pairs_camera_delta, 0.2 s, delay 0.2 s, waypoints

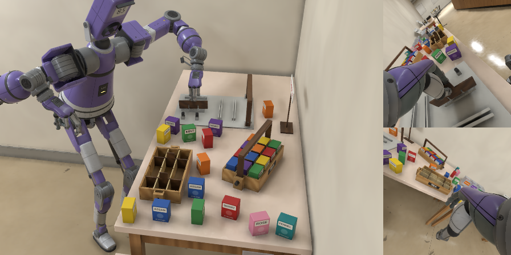R -472 5 1585, 0 85 53, 93 19 -32, 74, tips 15 2 124, 24 91 125, 6 91 125, -10 40 66. L 7 -149 2090, 1 85 53, 12 -53 84, 0, tips 15 -42 123, 20 -56 125, 4 -57 125, -10 -40 63. Base. Camera 1064, 0 -85 -53

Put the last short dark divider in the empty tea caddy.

R: position x=+1 y=+0 z=+0 rotation rx=+0.4 ry=+0.2 rz=-0.2 grip=-1 thumb thumb_x=+0 thumb_y=+0 thumb_z=+0 index index_x=+0 index_y=+0 index_z=+0 middle middle_x=+0 middle_y=+0 middle_z=+0 ring ring_x=+0 ring_y=+0 ring_z=+0 | L: position x=-23 y=+4 z=-124 rotation rx=+0.0 ry=-0.3 rz=+0.4 thumb thumb_x=+3 thumb_y=-16 thumb_z=-6 index index_x=+0 index_y=+11 index_z=-4 middle middle_x=+0 middle_y=+7 middle_z=-1 ring ring_x=+0 ring_y=+0 ring_z=+0
